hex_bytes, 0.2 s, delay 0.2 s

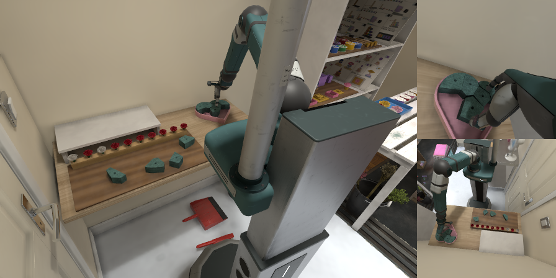R 80 632 1174, -10 100 -1, -5 1 100, 48, tips 15 3 124, 15 90 125, 6 43 74. Base. Camera 734, 3 61 79, 100 -6 0

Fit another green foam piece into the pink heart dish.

8237CE7EA8018007F27DC800800800800800800800800800800800800
